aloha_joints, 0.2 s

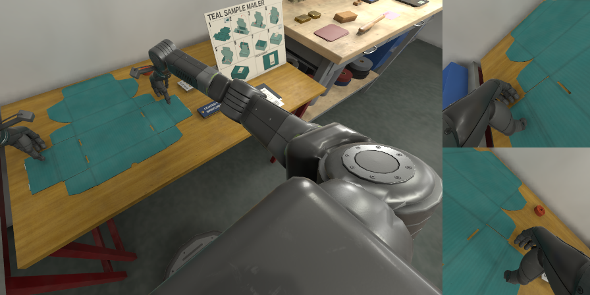R joints 67 18 -47 44 43 -66 13, 686 -231 34, -16 -1 -99, 99 5 -16, 63, tips 15 8 125, 21 86 126, 4 86 125, -13 85 121, -28 88 109. L joints 69 15 -46 35 43 -61 9, 698 225 19, -15 0 -99, -99 6 15, 44, tips 15 -17 124, 21 -76 125, 4 -77 125, -12 -77 122, -27 -79 109. Torso joints 269. Base. Head -38 54. Camera 80 -44 565, 41 -36 -84, -61 -79 4
[1.201, 0.254, -0.808, 0.616, 0.743, -1.071, 0.164, 0.46, 0.015, -0.017, 0.124, 0.021, -0.076, 0.125, 0.004, -0.077, 0.125, -0.012, -0.077, 0.122, -0.027, -0.079, 0.109, 1.178, 0.321, -0.825, 0.771, 0.744, -1.154, 0.234, 0.65, 0.015, 0.008, 0.125, 0.021, 0.086, 0.126, 0.004, 0.086, 0.125, -0.013, 0.085, 0.121, -0.028, 0.088, 0.109, 0.269, 0.000, 0.000, 0.000, -0.656, 0.942]

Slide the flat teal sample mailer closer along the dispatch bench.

[1.202, 0.248, -0.809, 0.602, 0.744, -1.069, 0.159, 0.49, 0.015, -0.017, 0.124, 0.021, -0.082, 0.125, 0.004, -0.077, 0.125, -0.012, -0.077, 0.122, -0.027, -0.080, 0.109, 1.161, 0.313, -0.825, 0.748, 0.737, -1.117, 0.229, 0.65, 0.015, 0.008, 0.125, 0.021, 0.086, 0.126, 0.004, 0.086, 0.125, -0.013, 0.086, 0.121, -0.028, 0.089, 0.109, 0.268, 0.000, 0.000, 0.000, -0.656, 0.942]
